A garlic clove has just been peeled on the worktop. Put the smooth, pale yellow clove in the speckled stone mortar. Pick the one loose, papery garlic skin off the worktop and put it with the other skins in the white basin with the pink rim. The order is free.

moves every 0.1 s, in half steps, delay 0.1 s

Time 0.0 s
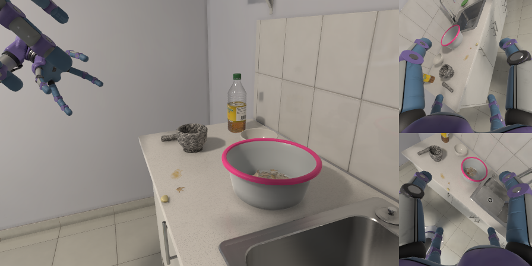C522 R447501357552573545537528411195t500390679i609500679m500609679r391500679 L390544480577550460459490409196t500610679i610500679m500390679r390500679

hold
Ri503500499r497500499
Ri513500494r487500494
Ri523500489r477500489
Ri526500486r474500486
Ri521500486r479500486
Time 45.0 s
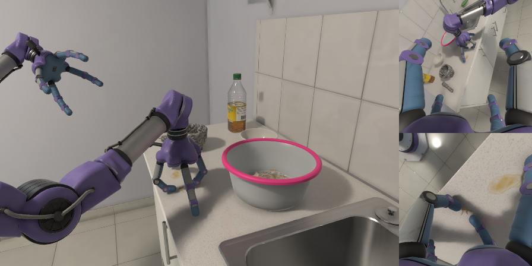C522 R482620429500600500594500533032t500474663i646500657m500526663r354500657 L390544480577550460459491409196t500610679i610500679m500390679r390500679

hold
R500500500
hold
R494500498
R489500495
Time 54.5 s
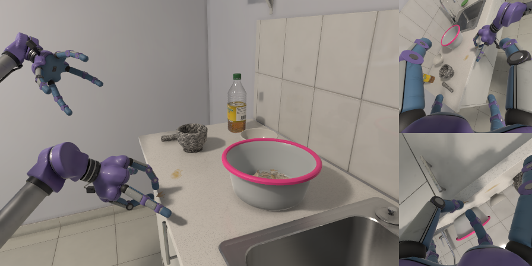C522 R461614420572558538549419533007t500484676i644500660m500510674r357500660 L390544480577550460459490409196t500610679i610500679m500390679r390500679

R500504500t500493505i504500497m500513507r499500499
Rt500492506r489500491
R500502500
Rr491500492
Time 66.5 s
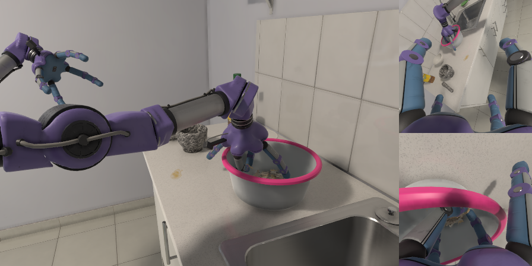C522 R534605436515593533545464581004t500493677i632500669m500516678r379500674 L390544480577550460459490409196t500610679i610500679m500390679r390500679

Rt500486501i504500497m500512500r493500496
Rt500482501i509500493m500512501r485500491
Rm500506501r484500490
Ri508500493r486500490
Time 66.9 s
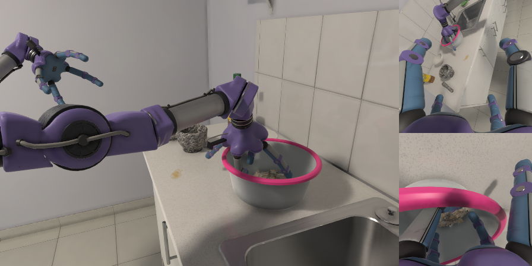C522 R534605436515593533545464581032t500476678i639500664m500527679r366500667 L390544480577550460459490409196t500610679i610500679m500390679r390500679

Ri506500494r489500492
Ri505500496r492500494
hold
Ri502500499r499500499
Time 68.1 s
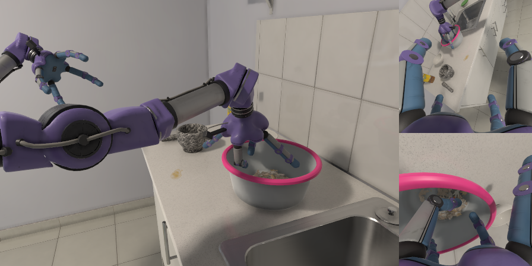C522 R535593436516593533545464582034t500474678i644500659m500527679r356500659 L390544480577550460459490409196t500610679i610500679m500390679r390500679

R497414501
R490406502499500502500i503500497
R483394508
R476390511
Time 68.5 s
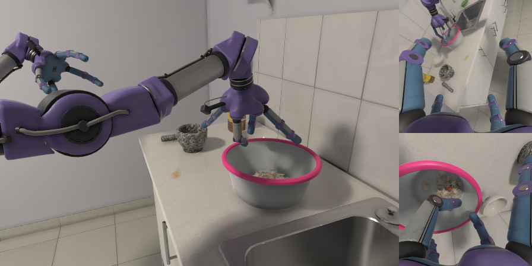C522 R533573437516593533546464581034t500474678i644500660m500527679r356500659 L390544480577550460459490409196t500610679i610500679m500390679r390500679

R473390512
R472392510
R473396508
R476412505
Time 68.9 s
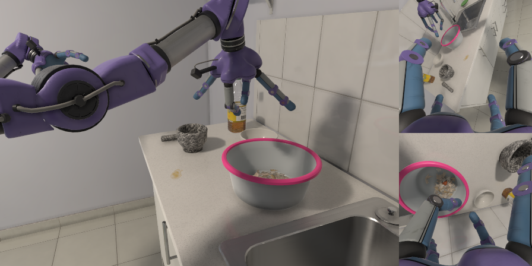C522 R527549439516593533545464581034t500474678i644500660m500527679r356500659 L390544480577550460459490409196t500610679i610500679m500390679r390500679

R481436505
R488466503
hold
R500500500500500500500
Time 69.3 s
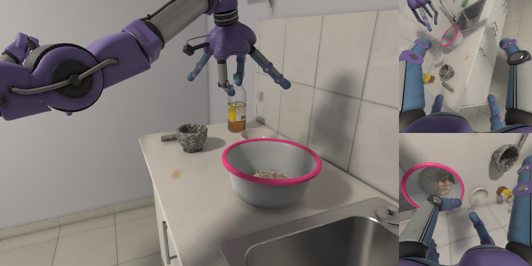C522 R524541439515593532546464582034t500474678i644500660m500527679r356500659 L390544480577550460459491409196t500610679i610500679m500390679r390500679

hold
hold
R486500518502504501500
R470500539504508502500
R454502563506510502500
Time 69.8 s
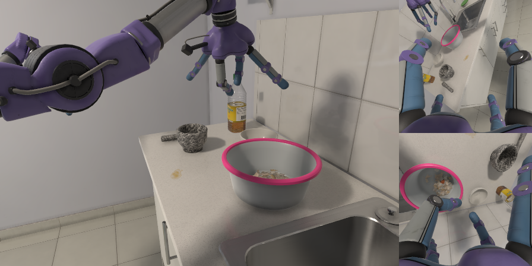C522 R521540443516593533548463580034t500474678i644500660m500527679r356500659 L390544480577550460459490409196t500610679i610500679m500390679r390500679

R445502572507514503500
R438500578510516502500
R438500580510516502500
R438500580510514502500
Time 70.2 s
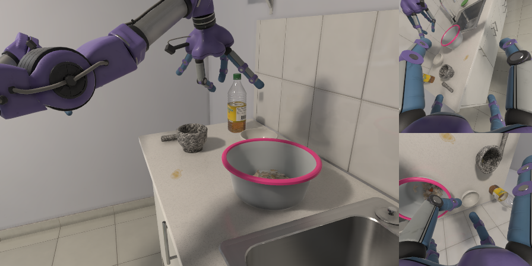C522 R509541460518591537557460571034t500474678i644500660m500527679r356500659 L390544480577550460459490409196t500610679i610500679m500390679r390500679

R437500577512514503500
R436500575513516501500
R439502572513514501500
R449500559510510502500
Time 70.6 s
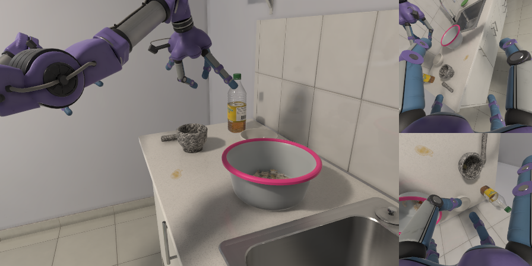C522 R495541476521588542565455561034t500474678i644500660m500527679r356500659 L390544480577550460459490409196t500610679i610500679m500390679r390500679

R462500543506508501500
R480500522504506500500
hold
hold
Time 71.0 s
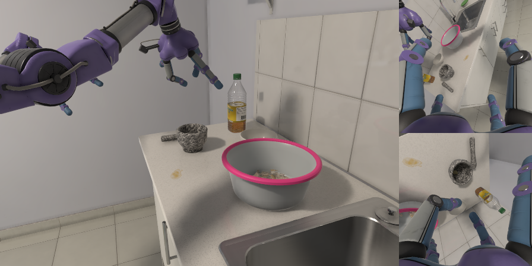C522 R490541482522587544568454557034t500474678i644500660m500527679r356500659 L390544480577550460459490409196t500610679i610500679m500390679r390500679

R502498501
hold
hold
hold
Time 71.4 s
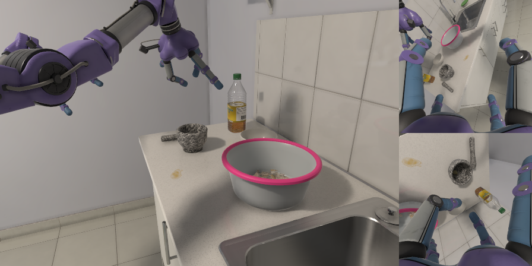C522 R490541482522587544568454557034t500474678i644500660m500527679r356500659 L390544480577550460459491409196t500610679i610500679m500390679r390500679

hold
hold
hold
hold
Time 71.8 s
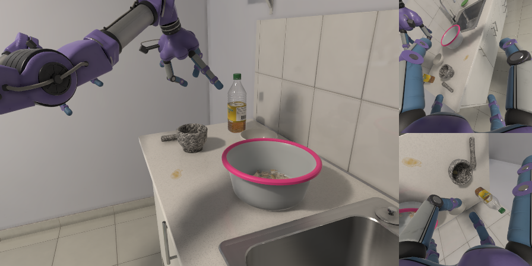C522 R490541482522587544568454557034t500474678i644500660m500527679r356500659 L390544480577550460459490409196t500610679i610500679m500390679r390500679

hold
hold
hold
hold
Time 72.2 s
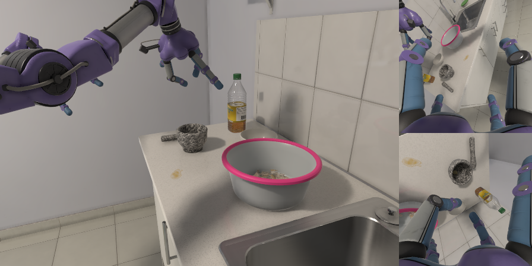C522 R490541482522587544568454557034t500474678i644500660m500527679r356500659 L390544480577550460459490409196t500610679i610500679m500390679r390500679

done
